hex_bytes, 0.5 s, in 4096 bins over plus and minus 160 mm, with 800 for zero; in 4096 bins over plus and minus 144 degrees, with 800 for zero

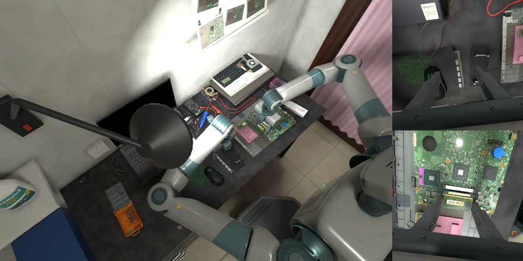R 300 1104 599, 0 100 0, 63 0 -78, 66. L 61 1012 418, 0 100 0, 77 0 64, 80. Base. Camera 1131, -5 88 47, 100 5 0

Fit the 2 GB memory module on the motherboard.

8017F97FF8008008005D2800800800800800800605800800800
